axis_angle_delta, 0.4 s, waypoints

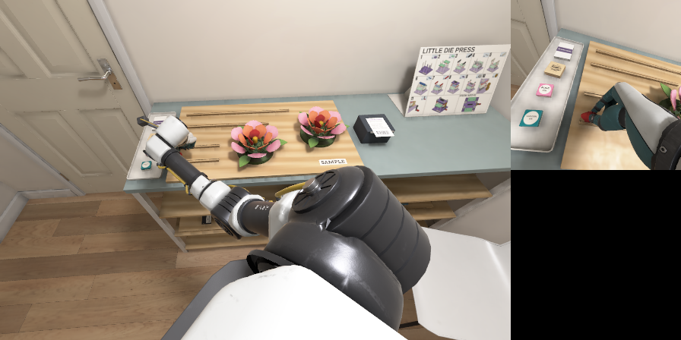R 613 -330 70, 24 26 -94, 45 -89 -13, 0, tips 15 41 125, 16 54 125, 6 44 69, -10 40 61, -21 40 55. Base. Head -53 53. Camera 37 -63 691, 36 -48 -80, -80 -60 0

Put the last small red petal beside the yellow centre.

position: -0.3 -0.2 3.7; rotation: 0.88 0.48 0.00 0.2; thumb: 0.1 1.0 -0.3; index: 0.1 -0.8 -0.3; middle: 0.0 0.0 -0.4; ring: 0.0 0.1 -0.4; little: 0.0 0.0 -0.3
base: 0.0 0.0 0.0
